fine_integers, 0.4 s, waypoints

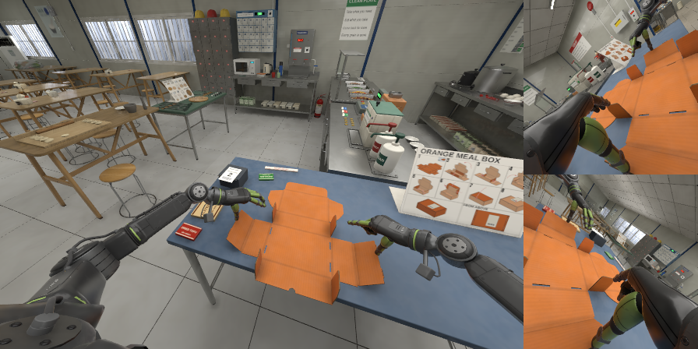R 540 -209 88, 24 32 -92, 51 76 40, 76, tips 13 -17 121, 15 105 124, 6 43 75, -10 40 66, -21 39 59. L 533 201 90, 24 -33 -91, -51 76 -41, 96, tips 13 16 121, 21 -106 124, 4 -106 125, -13 -107 122, -28 -104 102. Base. Camera 103 25 625, 76 23 -61, 29 -96 0
53986,-20923,8800,8634,28169,5817,7614,1302,-1682,12116,1479,10536,12364,638,4328,7464,-1015,3963,6633,-2131,3872,5944,53253,20148,9009,-8686,28142,-5901,9600,1331,1570,12134,2108,-10569,12422,400,-10623,12529,-1252,-10686,12156,-2812,-10440,10220,0,0,0

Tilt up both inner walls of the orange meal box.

53598,-16643,10345,8630,27940,6691,4824,2928,1172,12782,1530,10565,12419,640,4327,7456,-992,3995,6688,-2072,3880,5947,52985,16014,10598,-8730,27987,-6782,8210,2931,-930,12734,2112,-10563,12425,400,-10616,12531,-1257,-10692,12153,-2816,-10435,10223,28,-33,6
